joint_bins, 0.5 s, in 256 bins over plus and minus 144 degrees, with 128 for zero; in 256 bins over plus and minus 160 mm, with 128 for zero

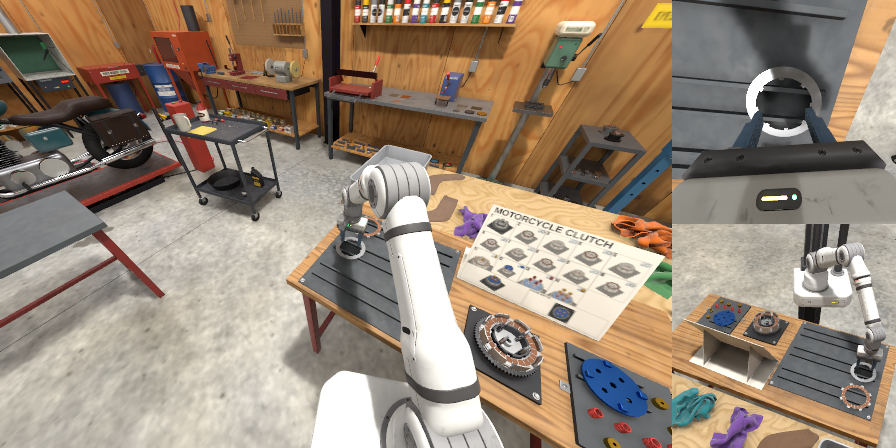R joints -20 50 83 0 48 32, 649 211 902, 0 -1 -100, 21 98 -1, 61. Torso joints 546. Base. Camera 5 164 1584, 73 12 -68, 17 -99 0

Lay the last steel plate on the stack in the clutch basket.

128 130 128 128 126 128 141 128 128 128 128
